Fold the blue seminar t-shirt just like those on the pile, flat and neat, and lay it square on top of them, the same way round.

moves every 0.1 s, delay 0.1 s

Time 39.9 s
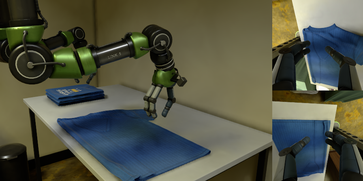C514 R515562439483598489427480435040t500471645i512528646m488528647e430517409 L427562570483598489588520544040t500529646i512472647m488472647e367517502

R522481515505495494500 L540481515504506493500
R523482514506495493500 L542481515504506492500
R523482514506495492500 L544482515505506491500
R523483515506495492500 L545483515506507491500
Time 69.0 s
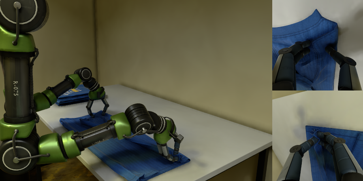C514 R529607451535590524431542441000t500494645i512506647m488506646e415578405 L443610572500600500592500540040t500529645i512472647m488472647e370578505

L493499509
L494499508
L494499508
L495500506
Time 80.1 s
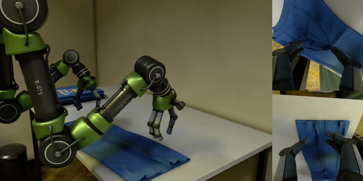C514 R519583445500600500427500431040t500471645i512528647m488528646e439577412 L439586527500600500596500472081t500550646i512452647m488452647e359578496

L484507518501480500500
L484508516501481500500
L484509516501482500500
L485509515500484500500
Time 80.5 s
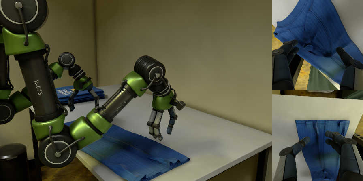C514 R519583445500600500427500431040t500471645i512528647m488528646e439577412 L433589533501600500600499497104t500561645i512440647m488440647e354577492

L486510515500485500500
L486511514500486500500
L486511513500487500500
L486512512501488500500
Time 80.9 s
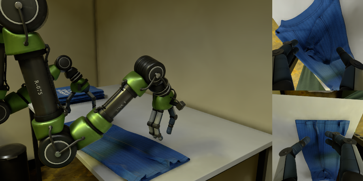C514 R519583445500600500427500431040t500471645i512528647m488528646e439577412 L428592539500600500599500516104t500561645i512440647m488440647e351576488

L486514511501489500500
L486516511501489500500
L486518512500490500500
L487520511500491500500
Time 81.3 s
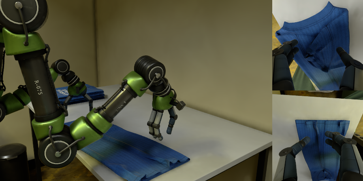C514 R519583445500600500427500431040t500471645i512528647m488528646e439577412 L423597543501600500595499530104t500561645i512440647m488440647e348575484

L488520510500492500500
L490519508500493500500
L492517506501495500500
L494516504501497500500
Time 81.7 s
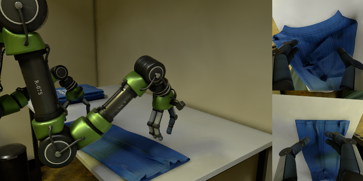C514 R519583445500600500427500431040t500471645i512528647m488528646e439577412 L420604547501600500592500540104t500561645i512440647m488440647e347574480

L496514502
L498511501500499501500
L499509500
L500505500
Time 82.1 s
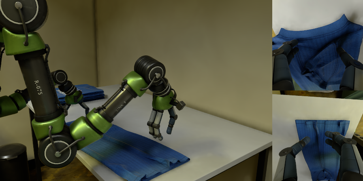C514 R519583445500600500427500431040t500471645i512528647m488528646e439577412 L418610548500600500590500543104t500561645i512440647m488440647e346574478

hold
hold
hold
L500501504500501500500
L501501509
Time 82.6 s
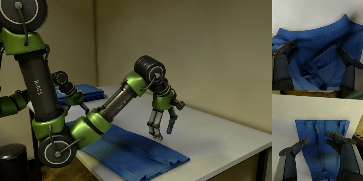C514 R519583445500600500427500431040t500471645i512528647m488528646e439577412 L418611548500600500590500543105t500561645i512440647m488439647e346574478

L501501513500501500500
L501500514500501500500
L501500514500502500500
L502501513
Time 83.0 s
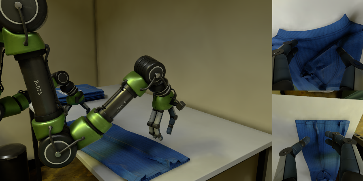C514 R519583445500600500427500431040t500471645i512528647m488528646e439577412 L419611552500600500591500542105t500561645i512440647m488439646e349575480

L502501513m500502500
L502500513500501500500
L501500513500502500500
L501500514
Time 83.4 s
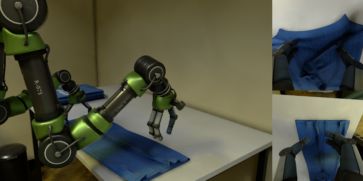C514 R519583445500600500427500431040t500471645i512528647m488528646e439577412 L420611557500600500592500540105t500561645i512440647m488439646e353576483

L501501514
L502501514500501500500m500501501
L502501513500502500500t500501500
L501500513
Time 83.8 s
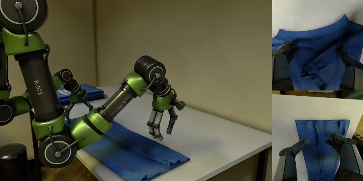C514 R519583445500600500427500431040t500471645i512528647m488528646e439577412 L421611562500600500592500539105t500561645i512440647m488439646e356577487

L501500514
L501501514500501500500
L502501514500502500500
L502501513m500502500
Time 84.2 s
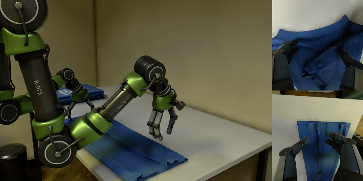C514 R519583445500600500427500431040t500471645i512528647m488528646e439577412 L422611566500600500593500537106t500562645i512440647m488439647e359578491

L502501513
L501500513501501500500
L500501509t500499500
hold
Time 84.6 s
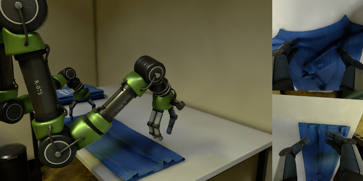C514 R519583445500600500427500431040t500471645i512528647m488528646e439577412 L423611571500600500594500535105t500562645i512440647m488440647e362578494

L500500502500500500500
hold
L499501500
hold
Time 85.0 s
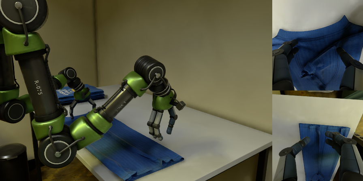C514 R519583445500600500427500431040t500471645i512528647m488528646e439577412 L423611572500600500594500535105t500561645i512440647m488440646e363578496

hold
L499495500t500494500i500504499m500506500
L499489499i500504500
L500484499t500494500i500505500m500506500
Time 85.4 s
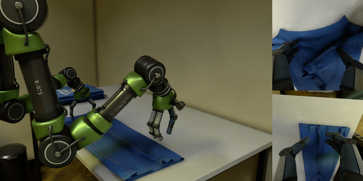C514 R519583445500600500427500431040t500471645i512528647m488528646e439577412 L423610572500600500594500535099t500559645i512442646m488442646e363578495

L500483498500500499500t500494501i500505501m500505501
L501481497t500483501i500514501m500513501
L502480495500501500500t500499500i500502500m500501500
L505477489500502500500t500504499
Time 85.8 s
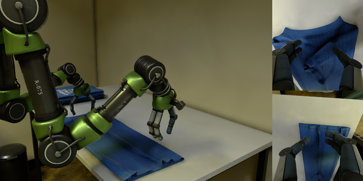C514 R519583445500600500427500431040t500471645i512528647m488528646e439577412 L423604572500600500594500535078t500547646i512452647m488452647e363578496

L509475481500504500500i500495499
L513474473500506500500
L515475467500507500500
L516479465500507500500m500499500
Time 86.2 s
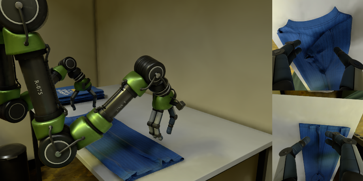C514 R519583445500600500427500431040t500471645i512528647m488528646e439577412 L427596565500600500595500530089t500554645i512447647m488448647e364578497

L515484465500507500500
L514490468500506500500
L513494471499506500500
L512496472499505500500
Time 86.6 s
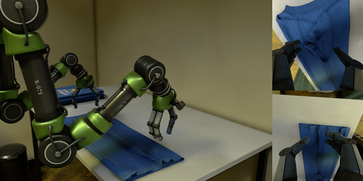C514 R519583445500600500427500431040t500471645i512528647m488528646e439577412 L432590553500600501598500522089t500554645i512447646m488447647e362578496

L512497473499505500500
L512498474500504499500
L511498476500504499500
L507499483
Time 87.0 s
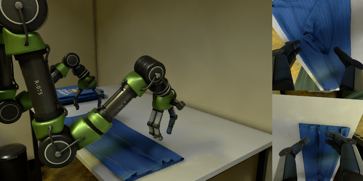C514 R519583445500600500427500431040t500471645i512528647m488528646e439577412 L437589543500600501599500516089t500554645i512447646m488447647e360578496

hold
hold
hold
L498503502499499501500t500495500i500505500m500504500
L497506504499497502500t500487500i500512500m500512500
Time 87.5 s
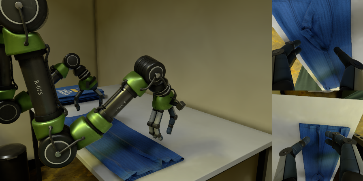C514 R519583445500600500427500431040t500471645i512528647m488528646e439577412 L438589540500600500599500515089t500554645i512447646m488447647e359578496

L496508506499496502500t500487500i500512500m500512500
L496508506500495502500t500487500i500512500m500512500
L495508506500495502500t500488500i500512500m500512500
L496508506500495502500t500488500i500512500m500512500
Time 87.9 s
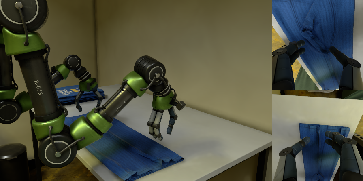C514 R519583445500600500427500431040t500471645i512528647m488528646e439577412 L437592542498600499598502519064t500540645i512459646m488459647e359578496

L496509506499496502500t500488500i500512500m500512500
L496509506499496502500t500488500i500512500m500512500
L496509506499496503500t500499500i500504500m500504500
L496508506500495503500t500493498i500506499m500506499
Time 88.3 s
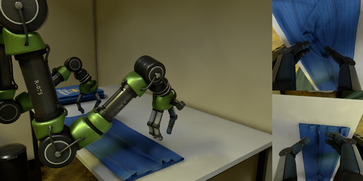C514 R519583445500600500427500431040t500471645i512528647m488528646e439577412 L436595544495600498597505524035t500525645i512474647m488474647e359578496

L496508506500495502500t500497500i500503500m500504500
L496508506500495502500t500496500i500505500m500505500
L496509506499496502500t500495499i500505499m500505499
L496508506499496502500t500485494i500512496m500512496
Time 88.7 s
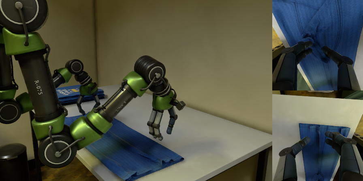C514 R519583445500600500427500431040t500471645i512528647m488528646e439577412 L435598546492600497595508530025t500521645i512479646m488479647e360578496

L496508506500496502500t500498500i500502500m500503500
L496509506500496502500t500505502i500497501m500497501
L497512504500497502500i500495502
L498514502
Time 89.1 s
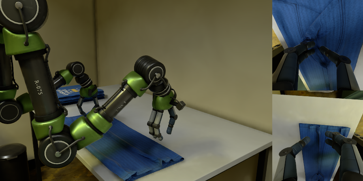C514 R519583445500600500427500431040t500471645i512528647m488528646e439577412 L434602548490599496593511535015t500516644i512484645m488484646e360578496

L499515500
L499514499
L499513499
L499511499
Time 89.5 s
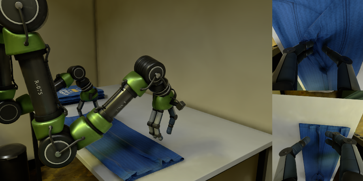C514 R519583445500600500427500431040t500471645i512528647m488528646e439577412 L433607549488599496592512536022t500520645i512481646m488481646e359578495

L499508500
L499506500
L499504500
Lt500501501
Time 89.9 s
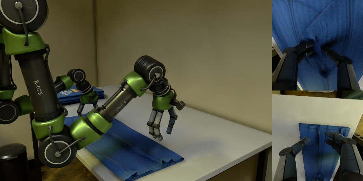C514 R519583445500600500427500431040t500471645i512528647m488528646e439577412 L433610549489599496593512536021t500520645i512481646m488481646e358578494

L499503499m500500501
hold
Li500499501
hold
Lt500503501
Lt500503502
Lt500508502i500496500m500496500
L497503499500500500500t500518501i500485500m500486500
L496503498500499499500t500530500i500474499m500474499
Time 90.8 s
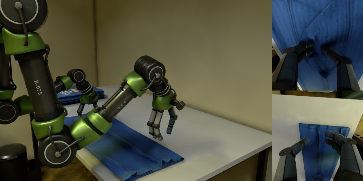C514 R519583445500600500427500431040t500471645i512528647m488528646e439577412 L433610549489599496593512536023t500520645i512479647m488480647e358578494

L496503498500499498500t500541498i500465497m500464498
L495503498501500498500t500548495i500460495m500458495
L495504498501500499500t500543493i500466494m500464494
L495504498t500529492i500493500m500488498
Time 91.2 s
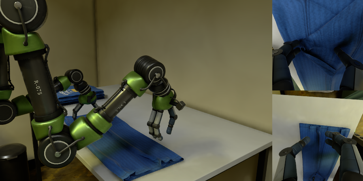C514 R519583445500600500427500431040t500471645i512528647m488528646e439577412 L432610548492600497593509537107t500562644i512439645m488439645e356578492

L496502499500499500500t500514495i500508503m500507503
L496501498500499499500t500485506i500515505m500516505
L495500498t500466509i500519503m500521504
L495500498t500454507i500524502m500525502
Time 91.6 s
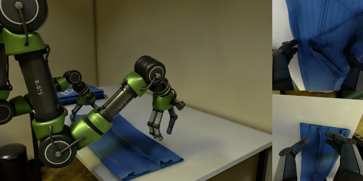C514 R519583445500600500427500431040t500471645i512528647m488528646e439577412 L431611548493600497592507537116t500574641i512441647m488441646e354577491

L494501498500500500500t500460502i500522501m500522501
L494503497t500473498i500515499m500515499
L494503497t500483496i500514497m500514497
L495502497500499500500t500489497i500513497m500513497
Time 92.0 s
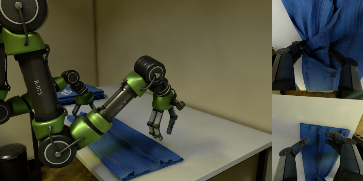C514 R519583445500600500427500431040t500471645i512528647m488528646e439577412 L430610547495600498593505538050t500532645i512465647m488465647e352577489

L495501498t500494500i500508499m500509499
L495501498t500498501m500504500
L495501498
L495501498500500500500t500500501m500501501
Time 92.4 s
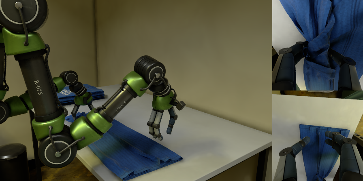C514 R519583445500600500427500431040t500471645i512528647m488528646e439577412 L428611547495600498592505538035t500526644i512474646m488474645e351576488

L495501498t500500501m500500501
L495501498t500500501i500500501
L495501498500499500500
L495502498
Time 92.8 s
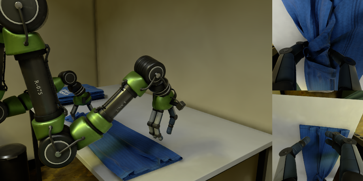C514 R519583445500600500427500431040t500471645i512528647m488528646e439577412 L427610546496600499592505538036t500528645i512474646m488474646e350576487

L495502498t500499500
L495502498500500500500
L495502497
L495502497
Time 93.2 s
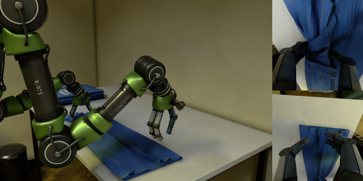C514 R519583445500600500427500431040t500471645i512528647m488528646e439577412 L426610546497600499592504539037t500528645i512475647m488474646e348576485

L495501497t500499500
L495501498500499500500
hold
hold
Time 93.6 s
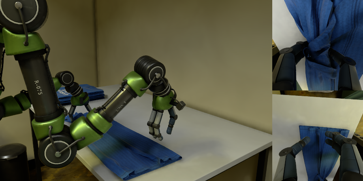C514 R519583445500600500427500431040t500471645i512528647m488528646e439577412 L425610545497600499592503540037t500528645i512475647m488474646e347575484

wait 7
L498499499
L498496499
L499493499
L499492500
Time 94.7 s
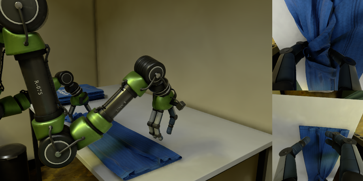C514 R519583445500600500427500431040t500471645i512528647m488528646e439577412 L424610545497600499592503540037t500528645i512474647m488474646e347575484

L499492500
L499493500
L500493500
L500493500
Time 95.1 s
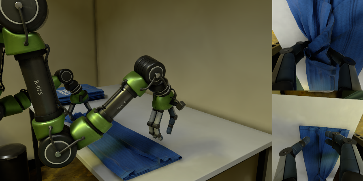C514 R519583445500600500427500431040t500471645i512528647m488528646e439577412 L424608545497600499592503540036t500528645i512474647m488474646e347575484

L500493500
L499493499
L499492499
L499491500500501500500
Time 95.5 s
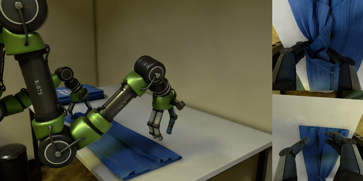C514 R519583445500600500427500431040t500471645i512528647m488528646e439577412 L425605545497600499592503540036t500528645i512474647m488474646e348575485

L500488501500502500500
L502486503500503499500
L503485504500504499500
L503485505500505499500
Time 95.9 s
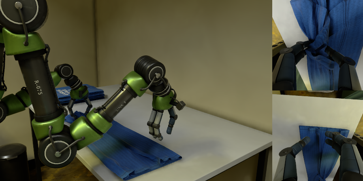C514 R519583445500600500427500431040t500471645i512528647m488528646e439577412 L425601545497600499592503538036t500528645i512475647m488474646e350576486

L502484504500505499500
L502484504500505499500
L503484504501505499500t500507500i500492500m500492500
L503485504500505499500t500516500i500483500m500483500
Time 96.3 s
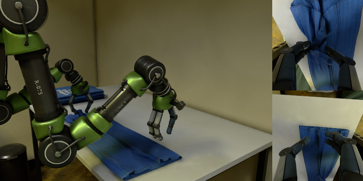C514 R519583445500600500427500431040t500471645i512528647m488528646e439577412 L426596547498600499595502532036t500528645i512475647m488474646e353577489

L503485505500504499500t500523500i500476500m500476500
L503485505500504499500t500524500i500475500m500476500
L503484504501504499500
L502485504501505499500
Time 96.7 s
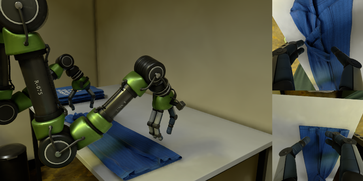C514 R519583445500600500427500431040t500471645i512528647m488528646e439577412 L427591549499600500596501527081t500550646i512452647m488452647e357578492

L501490502
L500495501
Lm500499500
hold
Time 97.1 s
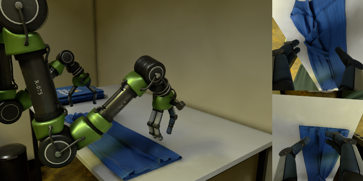C514 R519583445500600500427500431040t500471645i512528647m488528646e439577412 L428587550500600501597500523097t500558646i512443647m488444647e360578494

hold
R499497500 L499497500
R499491500e500492500 L499491500e501492501
R499482500e500483500 L499482500e501483501
R499474500e501476500 L499474500e501476501
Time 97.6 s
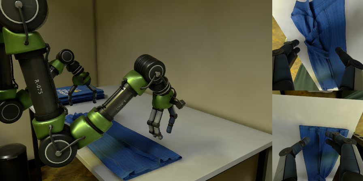C514 R519581445500600500427500431040t500471645i512528647m488528646e439577412 L428585550500600500597500523098t500558646i512443647m488443647e360578495

R499469499e504474501 L499469499e503475503
R499471499e503475501 L499471499e502475502
R499473500e502475501 L500473499e502475502
R499475500e500475500 L500475500e501475501
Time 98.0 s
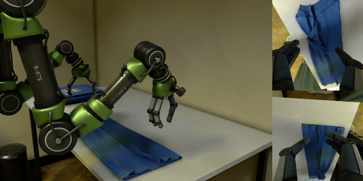C514 R519571445500600500427500431040t500471645i512528647m488528646e440568412 L428575550500600500597500523098t500558646i512443647m488443647e361569495

R499477500e499475500 L499477500e499475499
R499483499e496477499 L499483500e497476497
hold
hold
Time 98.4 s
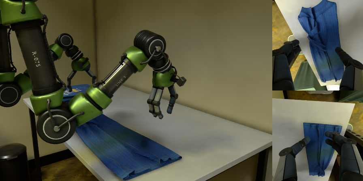C514 R519564445500600500427500431040t500471645i512528647m488528646e439559412 L428567550500600500597500523098t500558646i512443647m488443647e361560495

hold
hold
hold
hold
